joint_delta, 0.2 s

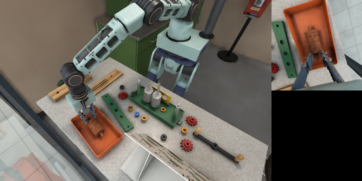R joints 1 70 -19 53 21 59 81, 684 -110 51, 0 0 -100, 99 -17 0, 32. Torso joints 437. Base. Camera 857 280 671, -55 -38 -75, -60 80 2

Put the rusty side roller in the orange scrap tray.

R499499499500499501500499 B500500500
